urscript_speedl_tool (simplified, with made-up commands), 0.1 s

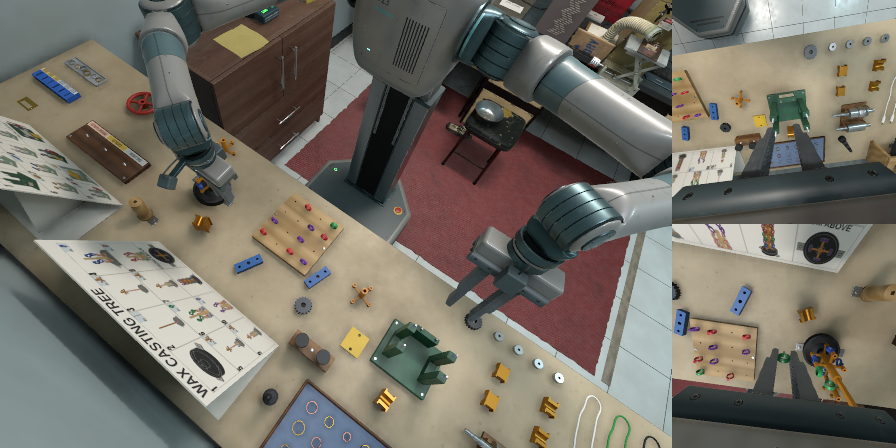R -188 709 438, 9 99 11, -81 1 58, 21. L 311 576 147, -15 96 -21, 81 0 -58, 35. Base. Camera 1696, 11 88 46, 99 -12 0

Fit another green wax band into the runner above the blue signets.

right: speedl(in_tool([-0.006, 0.218, 0.000, 0.00, 0.00, 0.00]), a=5)
right: rq_move(255)
left: speedl(in_tool([0.000, 0.000, 0.000, 0.00, 0.00, 0.00]), a=5)
left: rq_move(185)
set_base([0.000, 0.000, 0.00])
